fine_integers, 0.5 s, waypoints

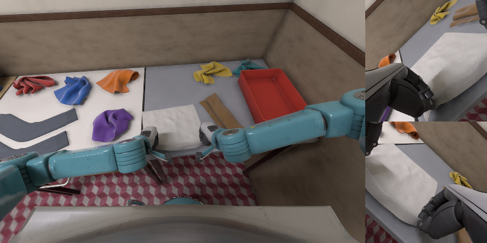R 382 -85 37, -1 5 -100, 99 17 0, 0, tips 16 41 123, 21 55 124, 4 55 125. L 365 108 37, 1 -3 -100, -100 -7 0, 0, tips 15 -42 122, 21 -56 124, 4 -56 124. Base. Head 0 57. Camera 143 0 555, 54 0 -84, 0 -100 0
38189,-8545,3655,-19953,-23748,-547,0,1585,4129,12270,2128,5521,12423,391,5470,12451,36512,10818,3679,22789,-21318,449,0,1520,-4194,12249,2051,-5552,12424,382,-5604,12400,0,0,0,-5,9997

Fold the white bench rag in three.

38500,-9018,4558,-20072,-23655,-535,0,1601,4621,12120,2088,5066,12247,417,5391,12337,36608,10355,4649,22730,-21388,444,0,1563,-4581,12123,2029,-5264,12289,392,-5473,12337,-11,-13,5,1,9992
